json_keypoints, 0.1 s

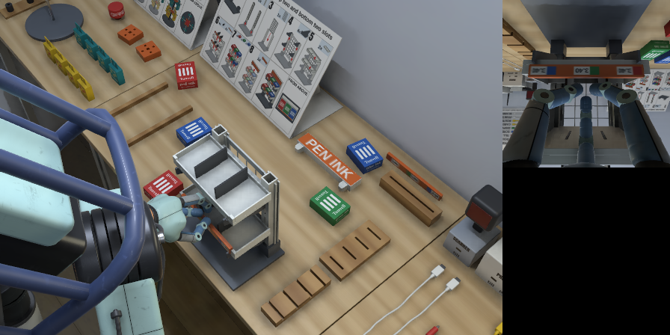R 347 423 1019, 78 -1 -62, 33 86 39, 12, tips 0 -14 147, 12 7 147, -12 7 147. Base. Camera -11 -186 2062, 39 48 -79, 77 -64 -1
{"arm": {"points": [253.2, 424.9, 1094.0, 341.8, 409.7, 1013.0, 352.2, 437.0, 1025.5], "thumb": [0.0, -14.1, 146.6], "index": [12.0, 7.1, 146.6], "middle": [-12.0, 6.6, 146.6]}, "base": [0.0, 0.0, 0.000]}

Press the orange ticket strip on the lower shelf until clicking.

{"arm": {"points": [257.2, 425.0, 1090.1, 346.8, 408.9, 1010.2, 357.1, 436.8, 1022.7], "index": [12.2, 7.3, 146.7], "middle": [-12.2, 6.7, 146.7]}}
